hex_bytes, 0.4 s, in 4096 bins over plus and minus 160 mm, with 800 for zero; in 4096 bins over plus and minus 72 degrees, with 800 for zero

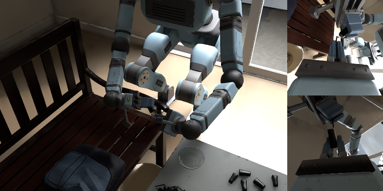R -3 829 978, 97 -4 -22, 17 77 62, 15. L 28 872 930, -68 26 68, 44 -61 67, 3. Camera 1131, -3 63 78, 100 4 0

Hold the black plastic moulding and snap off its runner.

7E78027EF7FA801801EB37F77E67EF800800800FFF
